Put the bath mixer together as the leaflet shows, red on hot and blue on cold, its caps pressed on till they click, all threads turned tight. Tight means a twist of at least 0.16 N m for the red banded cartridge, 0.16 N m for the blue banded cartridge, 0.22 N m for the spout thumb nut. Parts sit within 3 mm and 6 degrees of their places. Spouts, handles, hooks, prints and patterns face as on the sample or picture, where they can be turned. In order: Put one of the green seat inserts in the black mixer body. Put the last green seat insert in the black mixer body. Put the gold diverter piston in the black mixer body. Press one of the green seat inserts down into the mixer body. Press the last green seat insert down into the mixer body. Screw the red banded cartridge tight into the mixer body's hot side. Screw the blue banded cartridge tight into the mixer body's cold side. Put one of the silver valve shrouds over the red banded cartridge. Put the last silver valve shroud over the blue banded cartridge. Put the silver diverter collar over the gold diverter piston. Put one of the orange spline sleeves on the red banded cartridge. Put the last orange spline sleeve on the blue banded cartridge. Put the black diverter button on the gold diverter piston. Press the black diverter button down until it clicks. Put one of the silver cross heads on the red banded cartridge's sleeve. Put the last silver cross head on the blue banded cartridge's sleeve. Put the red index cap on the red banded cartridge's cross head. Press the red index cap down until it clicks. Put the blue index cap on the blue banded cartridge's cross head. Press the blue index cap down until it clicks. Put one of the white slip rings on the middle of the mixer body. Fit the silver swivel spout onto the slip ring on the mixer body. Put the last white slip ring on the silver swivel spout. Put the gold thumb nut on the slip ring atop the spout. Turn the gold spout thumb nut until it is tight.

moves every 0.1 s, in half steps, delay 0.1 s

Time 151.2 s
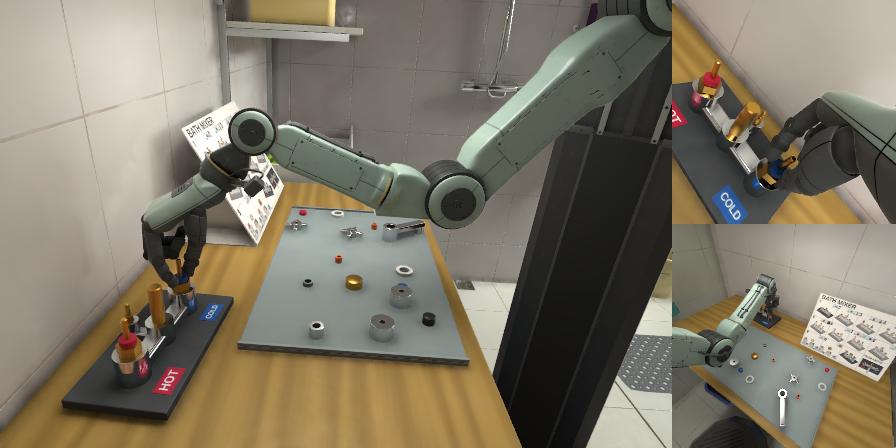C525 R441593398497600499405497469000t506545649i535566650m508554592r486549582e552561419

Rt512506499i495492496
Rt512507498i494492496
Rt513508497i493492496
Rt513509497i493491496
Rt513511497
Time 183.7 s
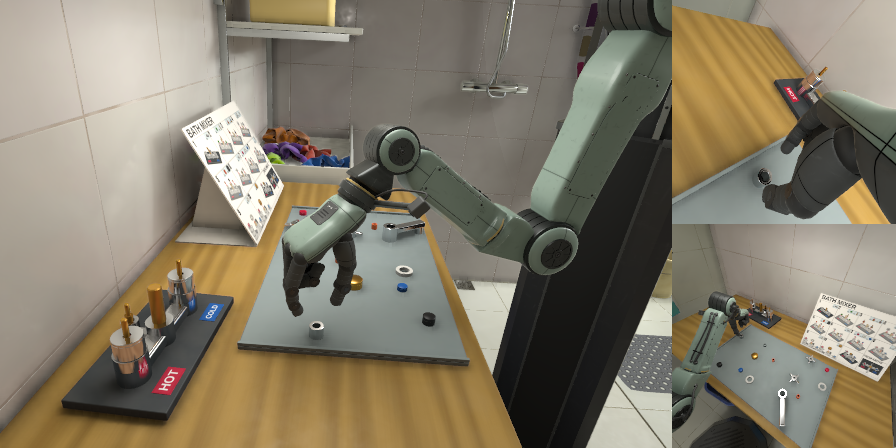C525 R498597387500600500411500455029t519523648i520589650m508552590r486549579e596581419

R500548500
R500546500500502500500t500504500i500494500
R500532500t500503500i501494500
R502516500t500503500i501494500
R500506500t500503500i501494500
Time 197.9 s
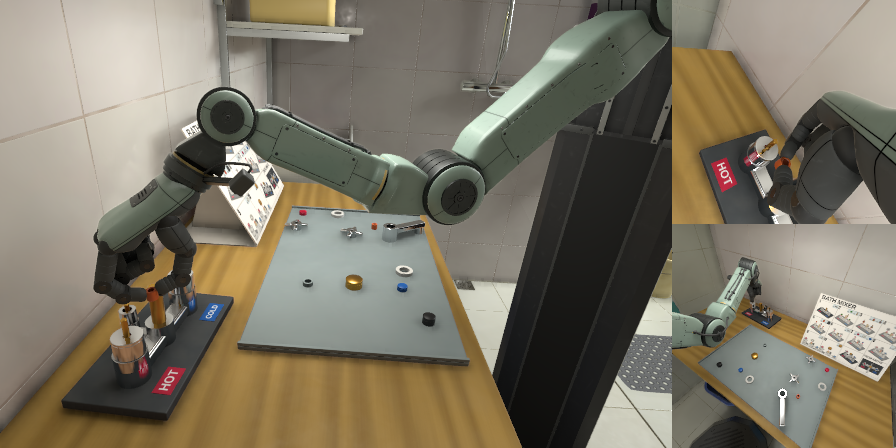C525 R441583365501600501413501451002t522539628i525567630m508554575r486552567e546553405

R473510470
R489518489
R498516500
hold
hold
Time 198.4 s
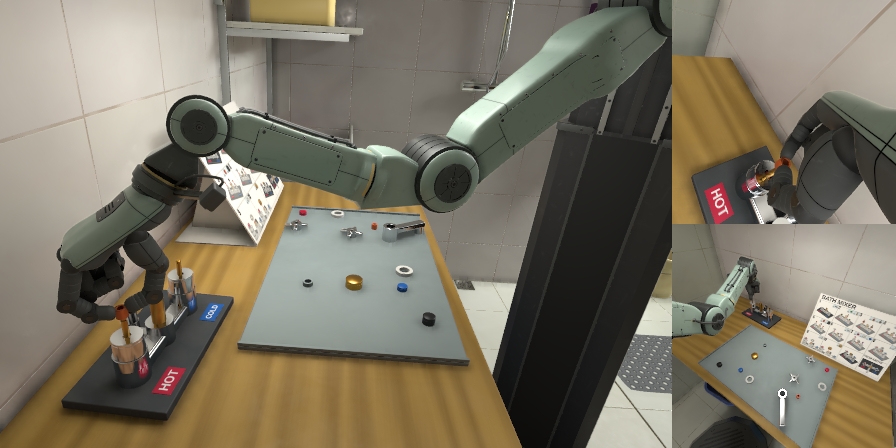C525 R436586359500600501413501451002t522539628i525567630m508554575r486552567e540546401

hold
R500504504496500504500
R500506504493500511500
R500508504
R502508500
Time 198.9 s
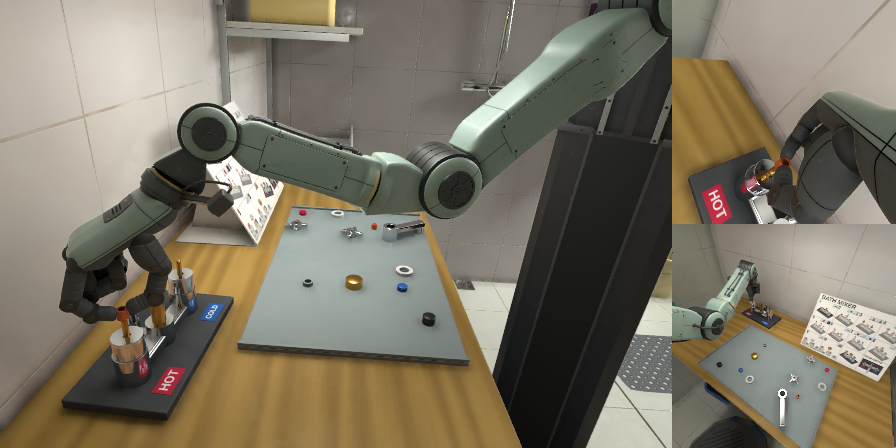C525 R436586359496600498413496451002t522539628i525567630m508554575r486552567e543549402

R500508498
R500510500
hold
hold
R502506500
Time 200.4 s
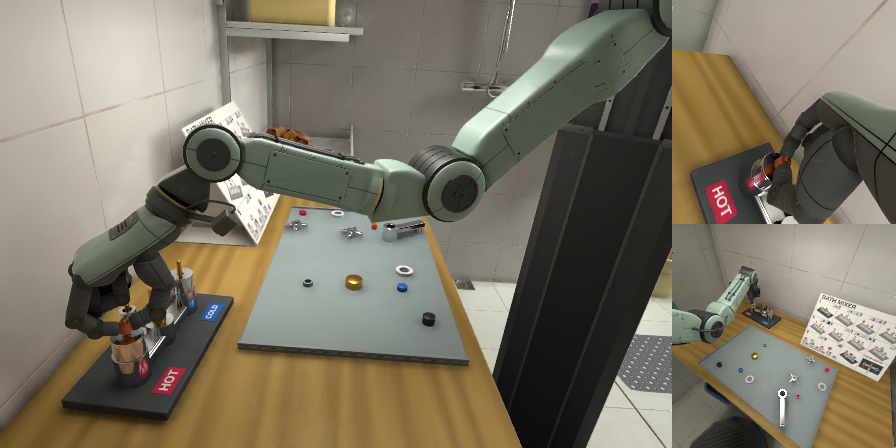C525 R436593359495600497413494451001t523540627i525567630m508554576r486551567e544551403

hold
R502520500
hold
hold
R502510500t501508497i502491496
R500502500t501500500i500499500
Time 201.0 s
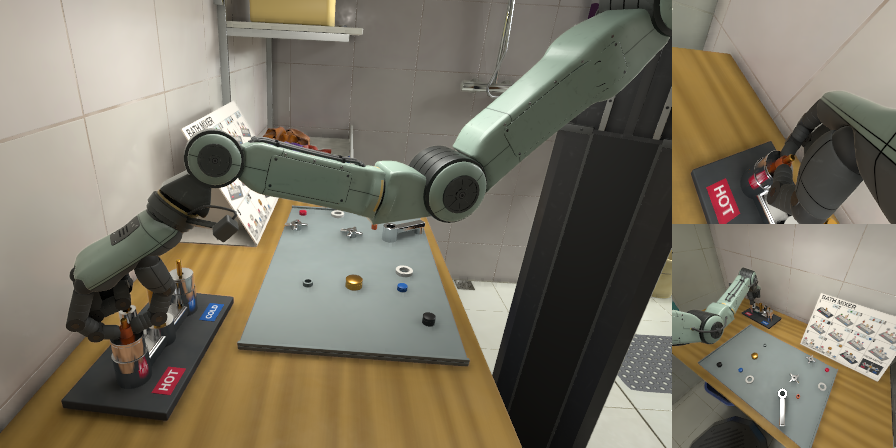C525 R436594359494600497413494451001t523540627i525567630m508554576r486551567e544551403

R500500500t500499500i500501500
hold
Rt500499500i500501500
Rt500499500i500501500
Rt499494501i499505499m500500501r500500501
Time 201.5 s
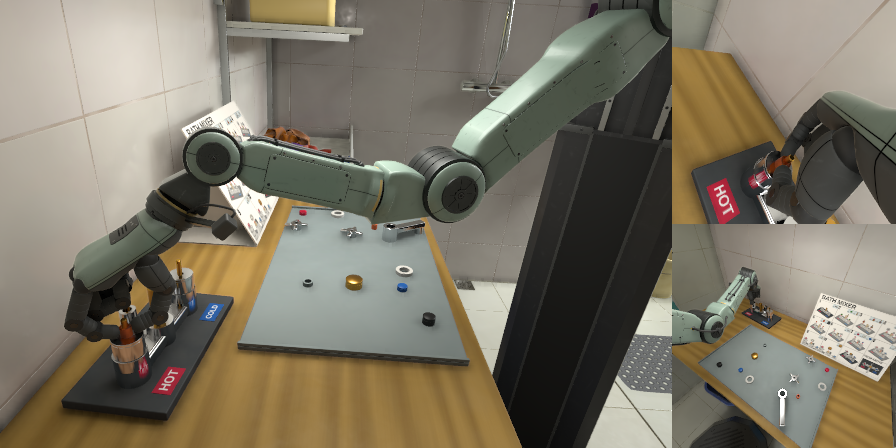C525 R436594359495600498413495451004t523538628i525569630m508554576r486551567e544551403

Rt499494501i498509499m500499506r500498506
Rt499496500i499507500m500500507r500499506
Rt500500501m500500507r500499506
R500496500t500498500i499504501m500500507r500499506
R502472502t500494500i499507500m500499506r500499506
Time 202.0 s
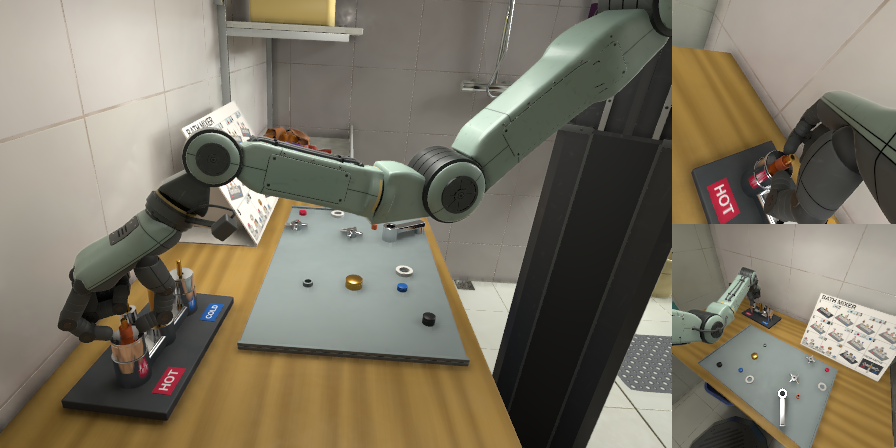C525 R436594359495600498413495451013t522533629i523577630m508553584r487550574e544551403

R507448509t500493501i499507500r500499504
R525446536t500496500m500500502
R544460564500502500500t501500500r500500501
R556482583500506498500t500501499
R561500589500506498500t500501500
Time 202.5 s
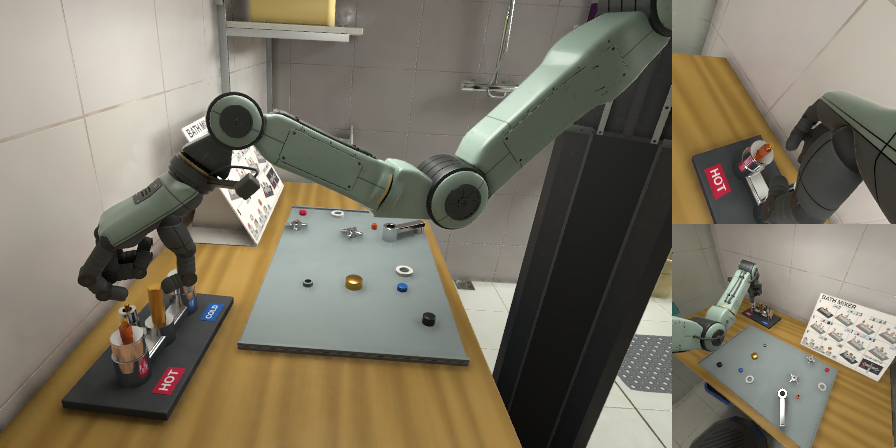C525 R443583369494600498413494452023t523527629i522585630m508553589r487548579e548555407

R561510589502506498500
R561512589502506496500
R561512589502506496500
R561512589502506496500
R561512589500506498500
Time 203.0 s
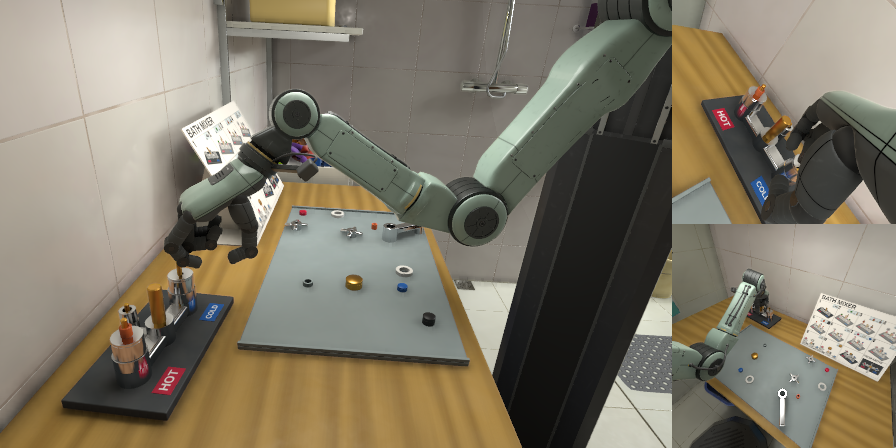C525 R459585393495600498410495457022t522528629i522585630m508553589r487549580e562568418

R563512589500506498500
R563512589502508496500
R561510589502508496500
R561512591502506496500
R561512591502506498500
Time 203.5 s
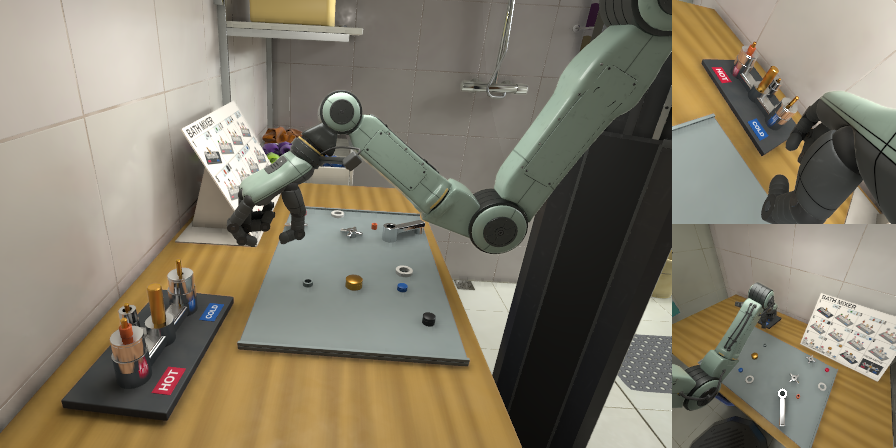C525 R476588417496600498407496463022t522528629i522585630m508553589r487549580e577575426

R561512589502506498500
R561510589502506498500
R561510589502508496500
R561512591500508496500
R561512591500506498500
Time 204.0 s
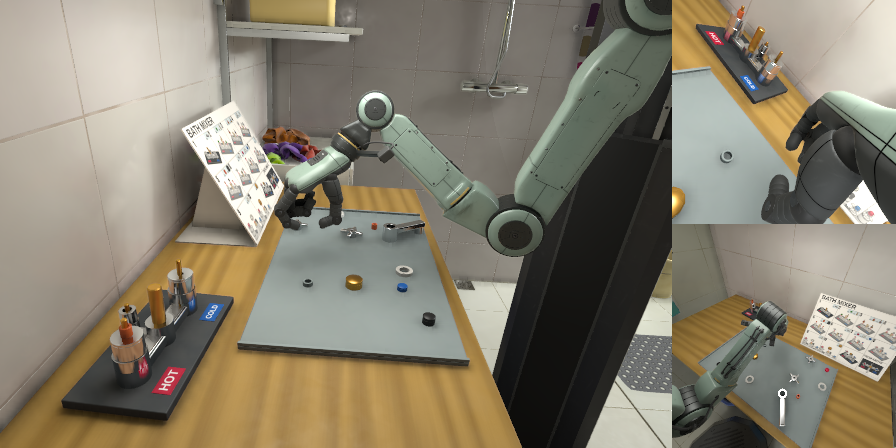C525 R493590442498600499405497469022t522528629i522585630m508553589r487549580e589579432

R561510589502506498500
R563510589502506496500
R561512589502508498500
R561512589502508498500
R561510589502506498500
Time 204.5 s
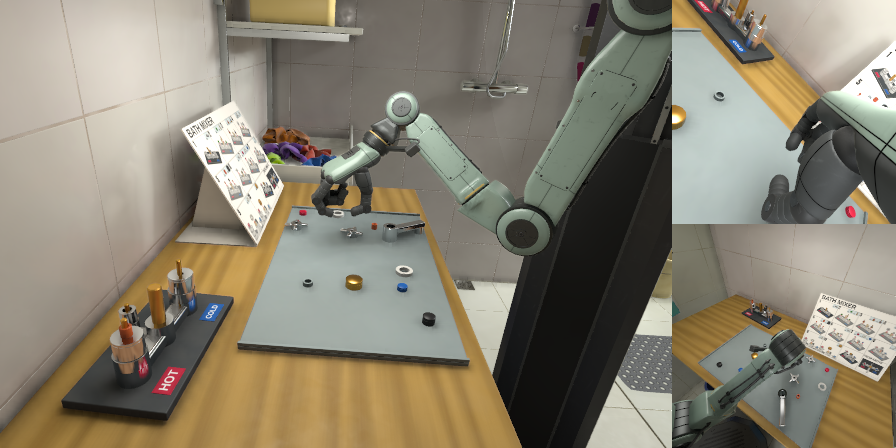C525 R510593466498600499403498475022t522528629i522585630m508553589r487549580e598581435

R561510591502506496500
R561512589502506496500
R556516581502506498500
R547520570502506498500
R533526547
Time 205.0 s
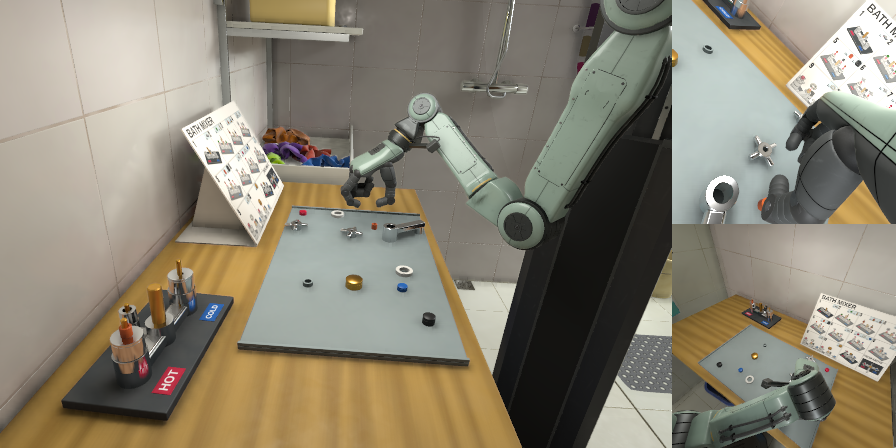C525 R526597489499600500402499481022t522528629i522585630m508553589r487549580e602581441

R517530527
R507520509
hold
R500500500
R500500500500500500500
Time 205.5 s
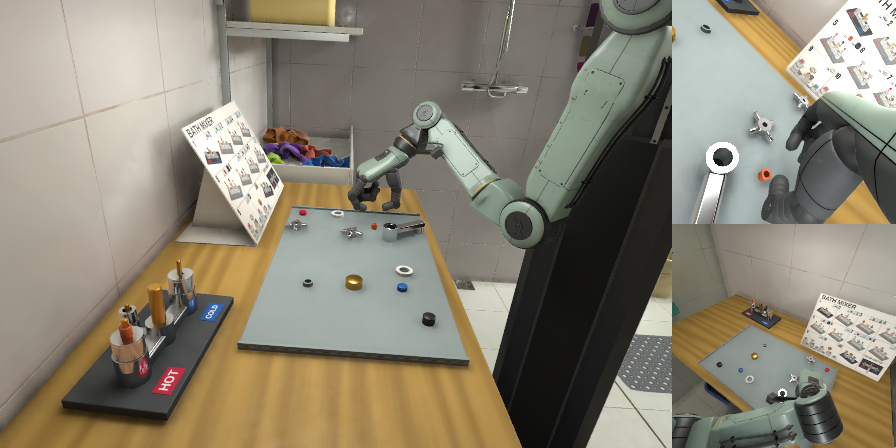C525 R529601494500600500402500482022t522528629i522585630m508553589r487549580e603581442

R500504500t500502500i500498500
R500520500t500505500i501495500
R500536498
R502546498i501495500
R502546500t500502500i500495500
R500532500i500495500
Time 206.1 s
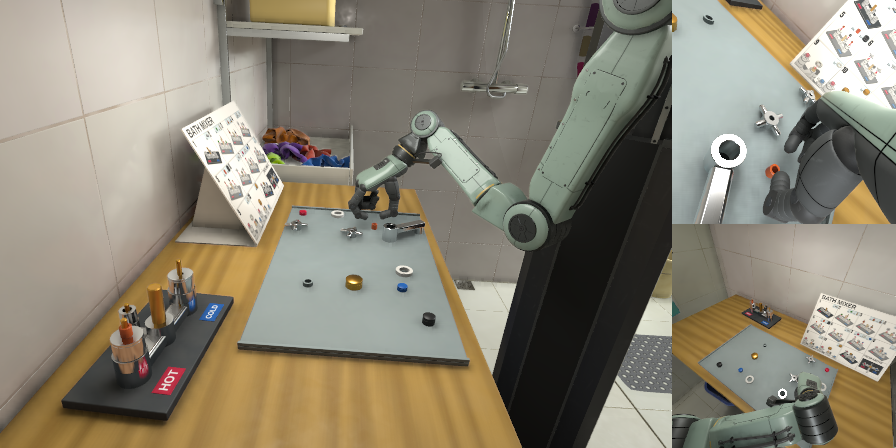C525 R529608494500600500402500482015t522532629i523580630m508553589r487549580e605581439

R500516500t500502500i500495500
R500506500t500503500i501495500
Rt500504500i501495500
Rt500504500i501495500
Rt500504500i500495500
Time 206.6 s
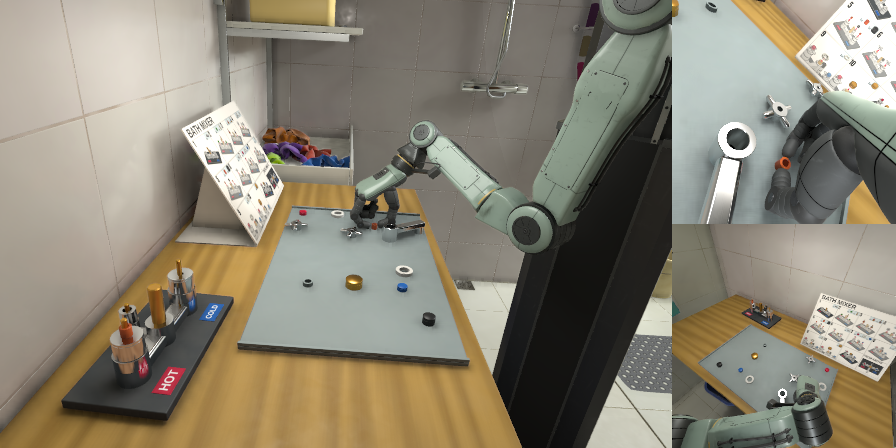C525 R529613494500600500402500482007t522536629i524572630m508553589r487549580e605582438

Rt500503500i500495500
Rt500499500i500499500
Rt500501498i500498498m500500499r500500499
Rt500503497i501497497m500500496r500500496
R500498500t501505497i501496497
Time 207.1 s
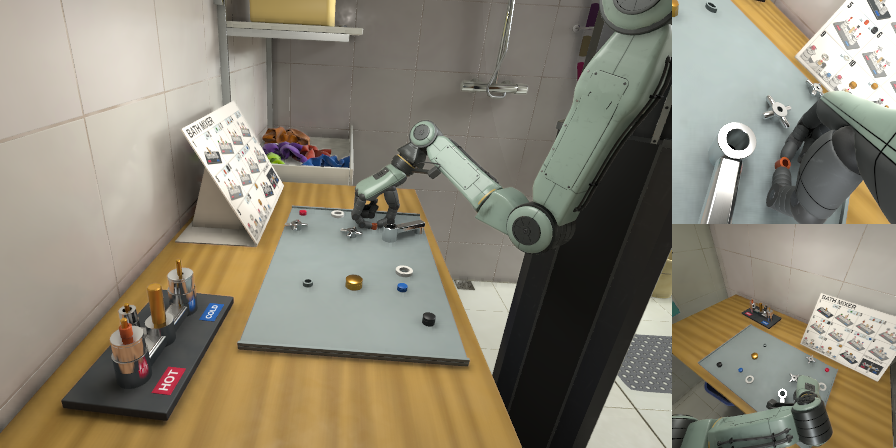C525 R529613494500600500402500482004t522537629i524568631m508553589r487549580e605582438

R498484498m500500496r500500496
R493470491t501506499i501495499m500500496r500500497
R475464472t500505499m500500496r500500497
R458466454500498500500t500505499m500500496r500500497
R442470439t500505498i500494497m500500496r500501497
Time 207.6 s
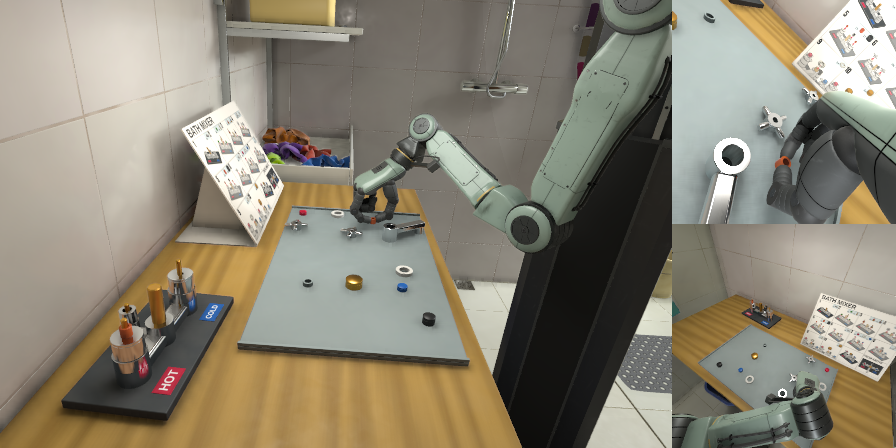C525 R527608491500600500402500482002t523539628i525567630m508553582r487549574e604581438

R433476428498496500500
R429478424i501494497m500500497r500501497
R429478426500498502500
R431478424500496502500m500501497r500501497
R431480424
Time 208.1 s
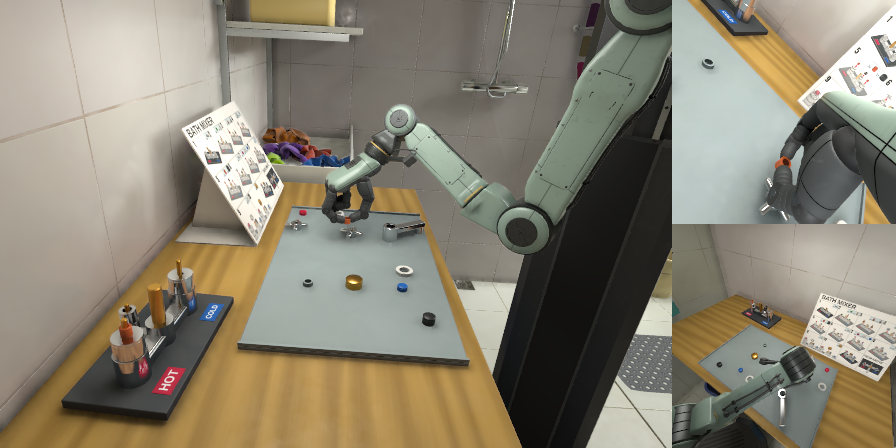C525 R509601473501600501402501479002t522539628i525567630m508553577r487550569e598581437

R429480424498498502500
R429478424498496502500
R431480424
R431480426500498502500
R429478424500496502500
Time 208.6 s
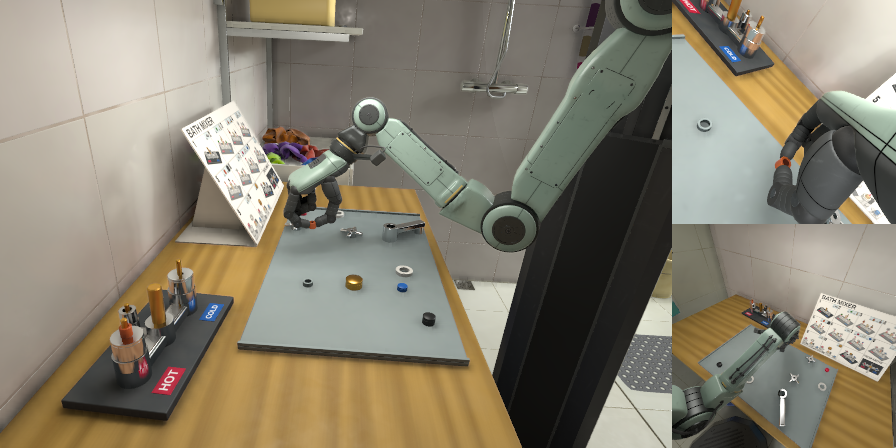C525 R491596454501600500403501476002t522539628i525567630m508554575r487551568e587578435

R429478424
R431480424498498500500
R431480426498496500500
R431478426
R429478424500498502500
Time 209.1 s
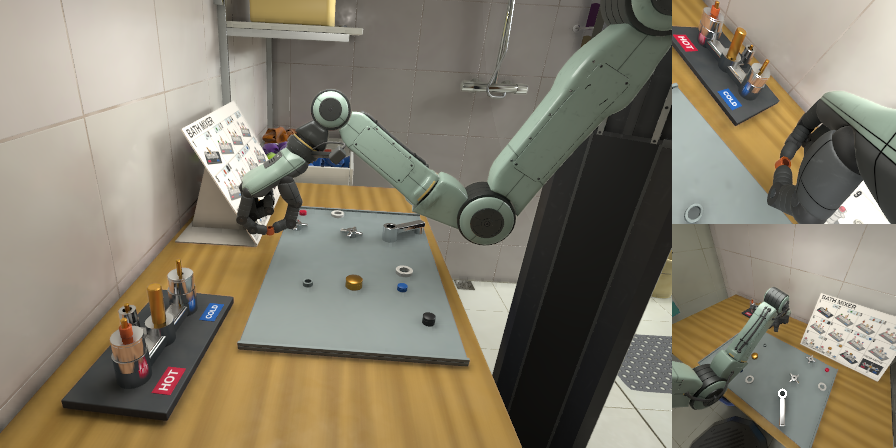C525 R472590433501600500403501474002t522539628i525567630m508554575r487551567e572573431

R429478424500496502500
R431480426
R431480426498498502500
R431482428498498502500
R440490437500496502500
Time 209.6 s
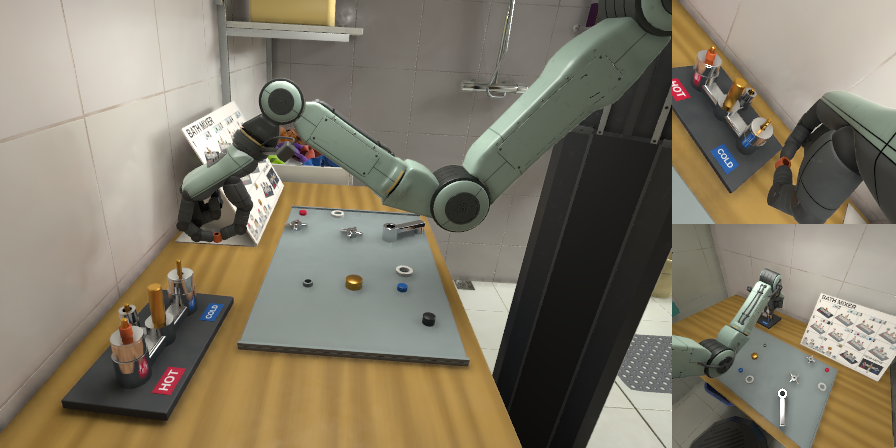C525 R450584410501600500404501471002t522539628i525567630m508554575r487551567e555563423

R453502450
R473512472
R491518491
R498514500
R500506502
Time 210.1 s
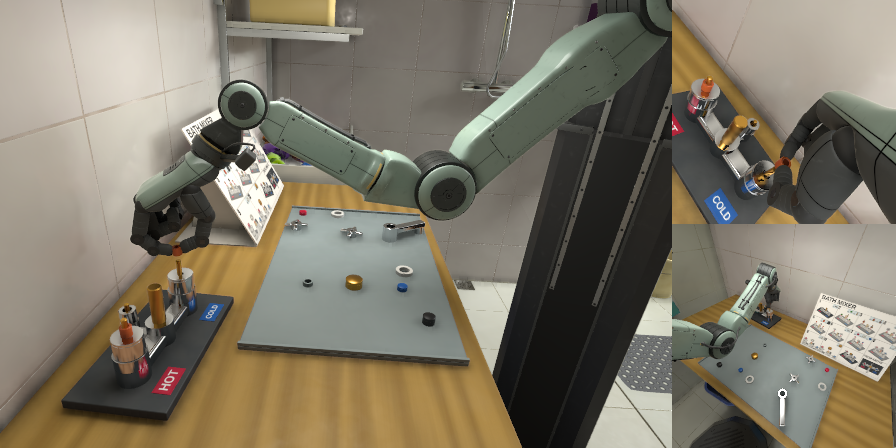C525 R440584398501600501405501469002t522539628i525567630m508554575r487551567e547557418

hold
hold
R502502502497500508500
R502506504493500513500
R502510504493500509500
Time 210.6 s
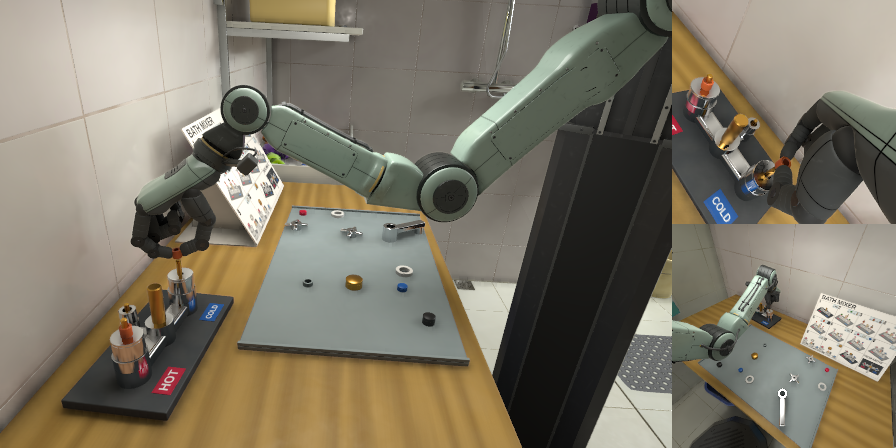C525 R440586398498600499405498469002t522539628i525567630m508554575r487551567e549558418

R500508500
R502510498
R502510498
hold
Rt501505499r500501500
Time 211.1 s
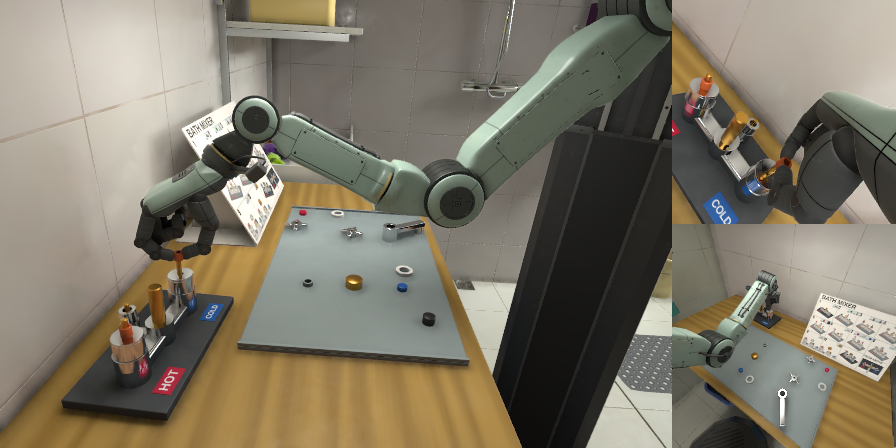C525 R440587399494600496405493469002t522539628i525567630m508554575r487551567e552560419

hold
hold
R502504498
R500500498
R500496498
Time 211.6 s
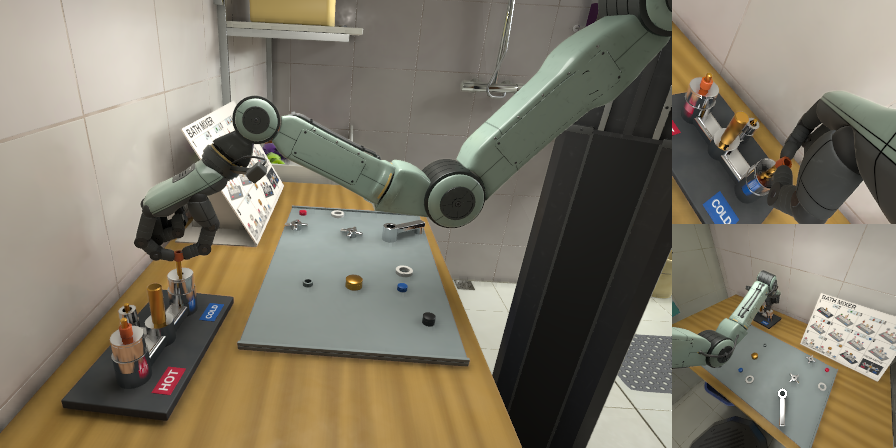C525 R440587399494600496405493469002t522539628i525567630m508554575r487552567e552561419

R502492500
R502482500
R500476500
R500482500
hold
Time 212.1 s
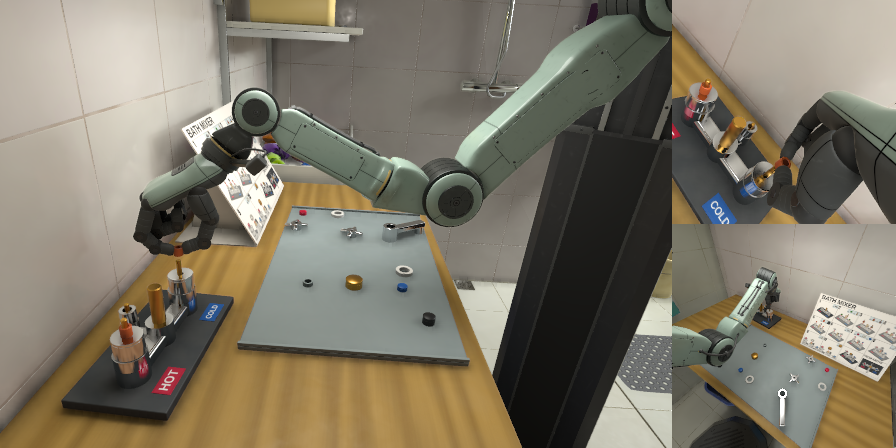C525 R440584398494600496405493469002t522539628i525567630m508554575r487552567e551560419

hold
R498512498502500500500
R496524498
R498522498502500502500
R500514500
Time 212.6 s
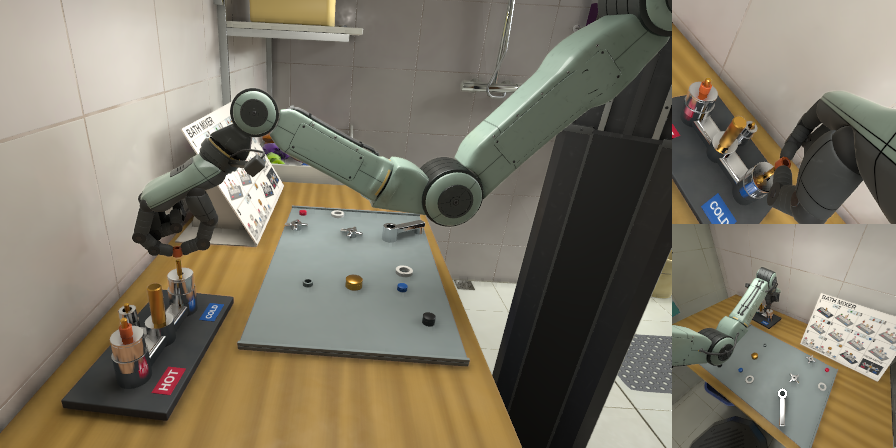C525 R440586398494600497405493469002t522539628i525567630m508554575r487552567e551560419

R500510500
R502508500
R502508500
hold
R500506500
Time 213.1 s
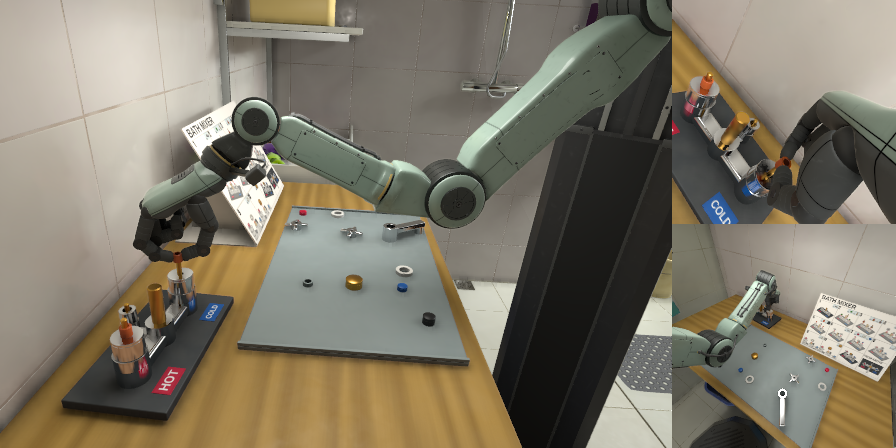C525 R440588398493600498405493469002t522539628i525567630m508554575r487552567e552560419

hold
R500506500t502507498i501493496m500500501
R500512500t503513496i503488493m500500502r500500501
R500520500t503517493i503484490m500500501
R502524500
R502528500i500483490m500500499r500500499
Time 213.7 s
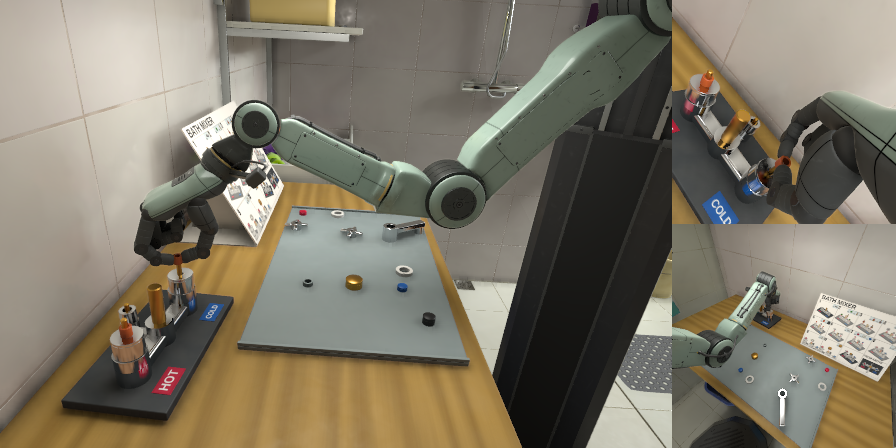C525 R440589398493600497405492469002t523539628i528567630m508554577r486552568e552561419

R500532500
R500532500i502483490
R502530500
R502530500
hold
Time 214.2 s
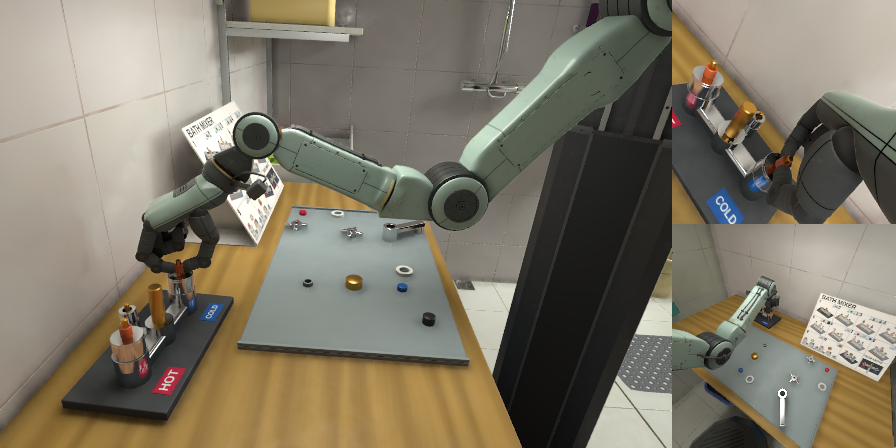C525 R440593398493600497405492469002t523539628i525567630m508554576r487552567e553562419

R502518500
Rt501518492i503484491
hold
R502516500t501513494i502488493
R500510500t501505498i501495498
R500502500t500499500i501500500
R500500500i500501500
Rt500499500i500501500
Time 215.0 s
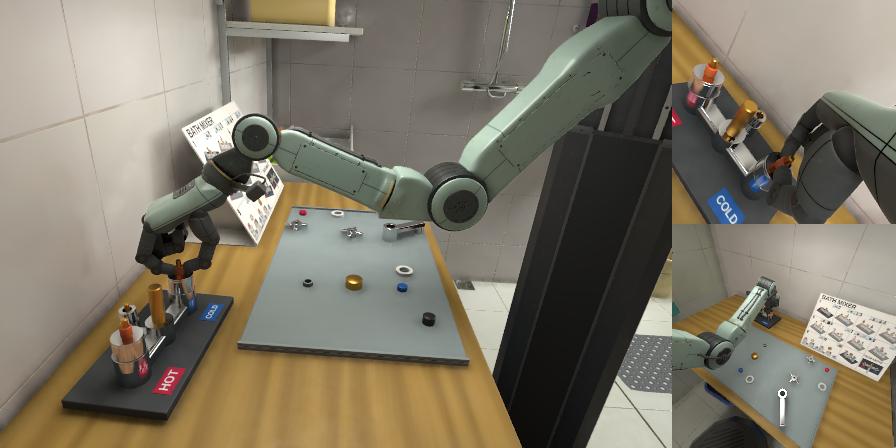C525 R440594398493600498405493469003t523538628i525567630m508554576r487552567e553562419

Rt500499500i499501500
Rt500497500i499503500
Rt500494500i499508500m500499504r500499503
Ri499509500m500500507r500499506
Rt500496501i499505500m500500507r500499506
R500500500m500500507r500499507
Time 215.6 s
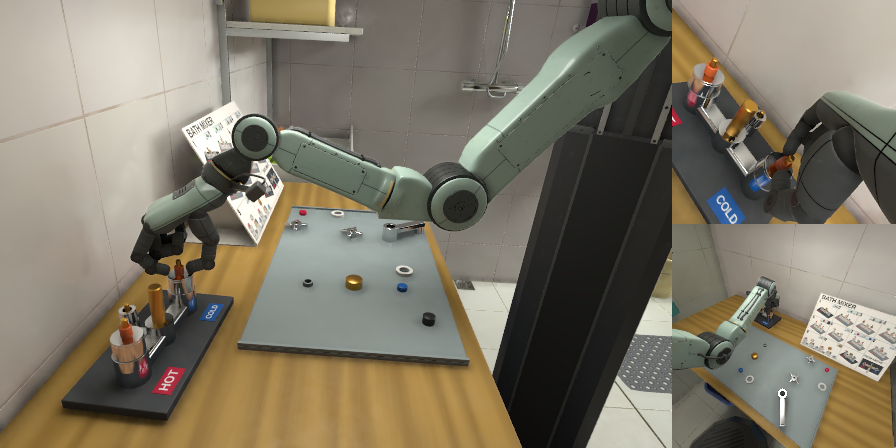C525 R439594398493600498405493469013t522532628i524576630m508553581r487551571e553562419

R500496500t500494501i500504500m499499506r500499506
R502474500t500489502i499508500m499499505r500498505
R512450499t499489501i499510500r500499503
R546448500500490500500t500495500m500500502
R582464500502480498500t500501499
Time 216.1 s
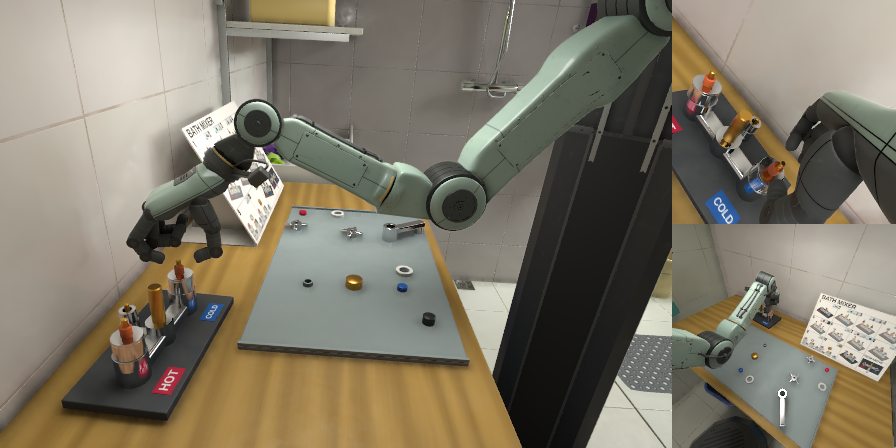C525 R440588398493600498405493469027t522522630i523584630m507552589r487548579e553561419

R600488501502476498500t500503499
R606506498502474496500i500501500
R608516498502474496500t500501500
R606518500502474496500
R608518500502472496500
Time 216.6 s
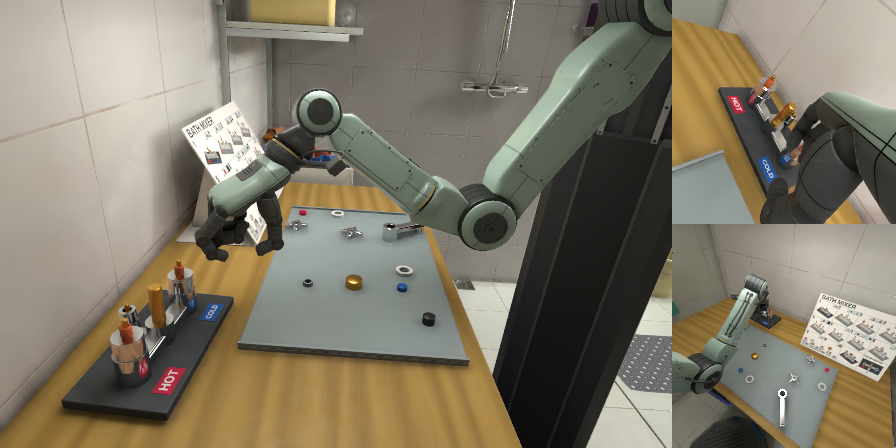C525 R469586398494600498415494447027t522524629i522588630m508552590r487549579e569572421

R608516500500472496500
R608518500500474496500
R606518500502474496500
R608518498502472496500
R608518498501472494500
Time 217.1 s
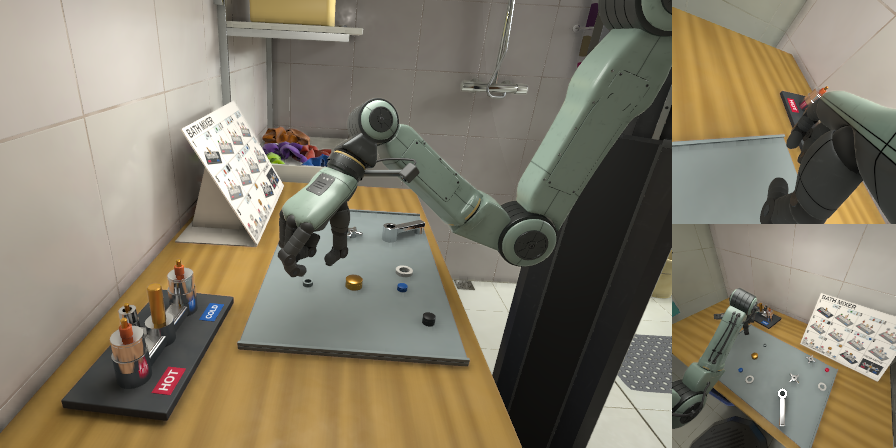C525 R499590398495600498431496428027t522524629i522588630m508552590r487549579e589580423

R608518500501474494500
R608518500502474496500
R608518500502472496500
R606518498502472496500
R598520499502474496500
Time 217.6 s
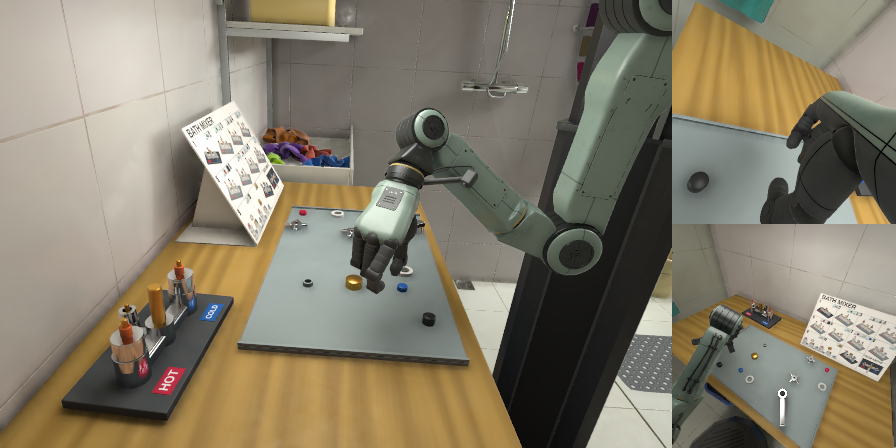C525 R529594398498600499451498413027t522524629i522588630m508552590r487549579e611583423

R584526500502476496500
R558532499502482496500
R530532499
R512520501500498498500
R502508500
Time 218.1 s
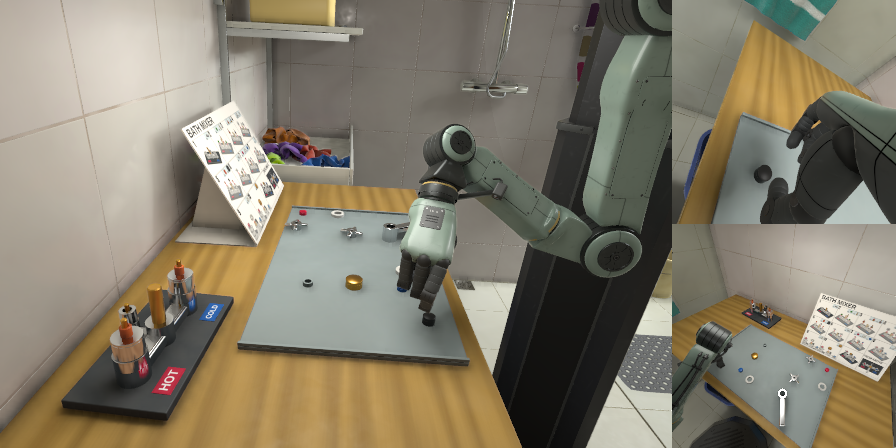C525 R545601398499600500464500407027t522524629i522588630m508552590r487549579e627583422

hold
R500500500
R500502500t500502500i500498500
R502518500t500505500i500495500
R502536498t500505500
R500546498t500504500i500495500
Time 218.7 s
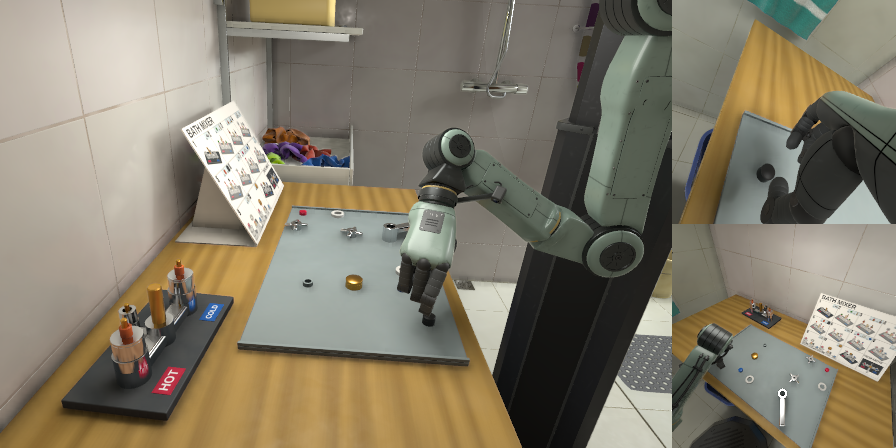C525 R545603398500600500465500406024t522526629i522586630m508552590r487549579e629583422

R500546500t500503500i500495500
R500532500i501495500
R500516500t500502500i501495500
R500506500t500503500i501495500
Rt500503500i500495500
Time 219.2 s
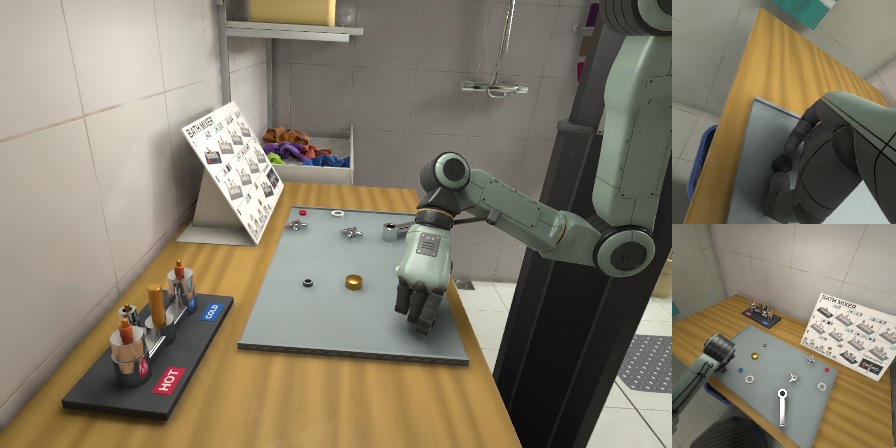C525 R545613398500600500465500406015t522531629i523578630m508552590r487549579e632582422

Rt500503500i500495500
Rt500504500i500495500
Ri501495500
Rt500500499i500499499
Rt500502498i500497498m500500498r500500498
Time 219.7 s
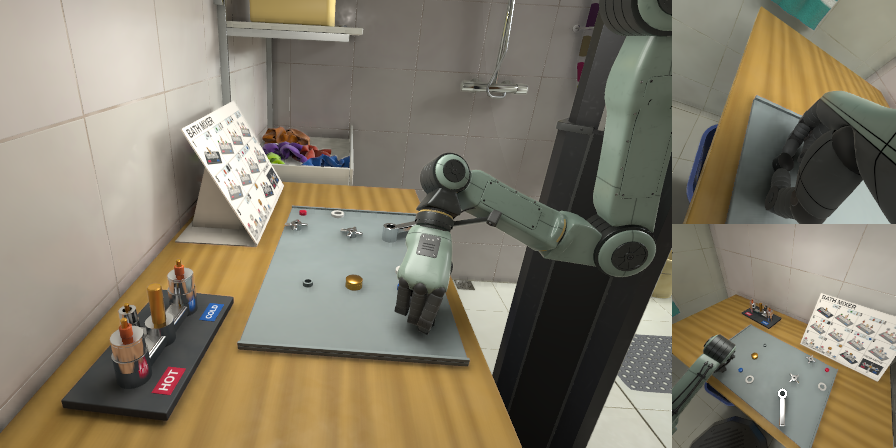C525 R545613398500600500465500406008t522535629i524573631m508552590r487549579e633582422

Rt501505497i501496497m500500496r500500496
R498500500
R486494497t500505499i501494498m500500496r500500496
R467488495m500500496r500500497
R447482491500502500500m500500496r500500497
